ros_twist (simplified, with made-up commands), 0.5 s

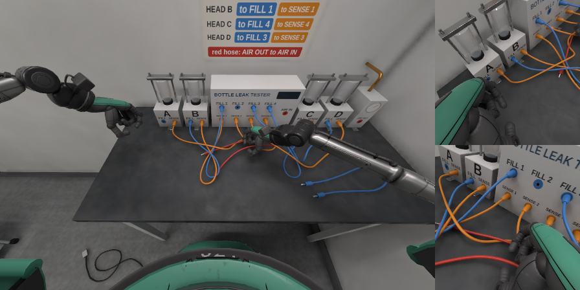R 473 -113 882, -9 39 -92, 97 26 1, 15, tips 17 26 106, 17 68 108, 6 43 74, -10 40 66, -21 39 60. L 443 270 1003, -27 -24 -93, -92 34 18, 14, tips 17 -27 106, 17 -67 107, 7 -44 74, -10 -40 66, -21 -39 60. Base. Head 0 47. Camera 109 0 1352, 63 0 -78, 0 -100 0

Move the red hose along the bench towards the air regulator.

right_twist: {linear: {x: 0.000, y: 0.000, z: -0.004}, angular: {x: 0.00, y: 0.00, z: 0.00}}
right_gripper: {position: 0.010}
right_thumb: {thumb_x: 0.000, thumb_y: 0.008, thumb_z: 0.000}
right_index: {index_x: 0.000, index_y: -0.008, index_z: 0.000}
right_middle: {middle_x: 0.000, middle_y: 0.000, middle_z: 0.000}
right_ring: {ring_x: 0.000, ring_y: 0.000, ring_z: 0.000}
right_little: {little_x: 0.000, little_y: 0.000, little_z: 0.000}
left_twist: {linear: {x: 0.000, y: 0.000, z: 0.000}, angular: {x: 0.00, y: 0.00, z: 0.00}}
left_gripper: {position: 0.014}
left_thumb: {thumb_x: 0.000, thumb_y: 0.000, thumb_z: 0.000}
left_index: {index_x: 0.000, index_y: 0.000, index_z: 0.000}
left_middle: {middle_x: 0.000, middle_y: 0.000, middle_z: 0.000}
left_ring: {ring_x: 0.000, ring_y: 0.000, ring_z: 0.000}
left_little: {little_x: 0.000, little_y: 0.000, little_z: 0.000}
cmd_vel: {linear: {x: 0.000, y: 0.000}, angular: {z: 0.000}}
head: {pan: 0.00, tilt: 0.00}
